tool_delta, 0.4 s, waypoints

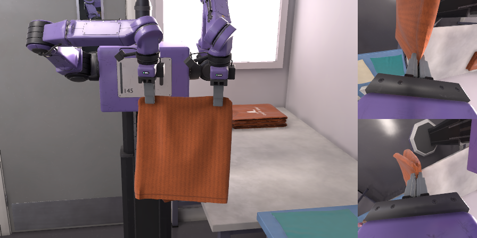R -86 331 1200, 2 98 22, 8 -22 97, 6. L 121 332 1182, 3 98 22, 8 -22 97, 8. Base. Camera 744, 0 31 95, 100 -1 0

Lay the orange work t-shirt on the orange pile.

R500502499500500500499 L500502500500500500499 B390500499
